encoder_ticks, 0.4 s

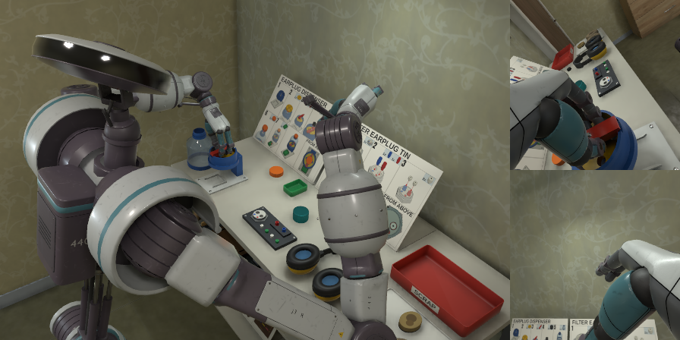R joints 56 35 -18 134 40 -71 71, 641 -70 561, 39 74 -55, 89 -15 43, 119, tips 21 -14 152, 30 130 154, 6 130 155. L joints 58 68 -49 78 119 -79 -91, 619 498 143, 3 -12 -99, -3 99 -12, 16, tips 21 -40 153, 34 -76 155, 9 -77 154. Torso joints 535. Camera -253 -874 1193, 49 65 -58, 80 -60 0
2688,2441,1846,3567,2506,1243,2852,119,21,-14,152,30,130,154,6,130,155,2705,2819,1485,2937,3404,1154,1016,16,21,-40,153,34,-76,155,9,-77,154,535

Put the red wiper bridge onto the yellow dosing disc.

2689,2441,1846,3568,2506,1243,2852,119,21,-14,152,30,130,154,6,130,155,2715,2805,1481,2920,3392,1124,1003,1,25,-71,141,31,-60,149,8,-64,148,535
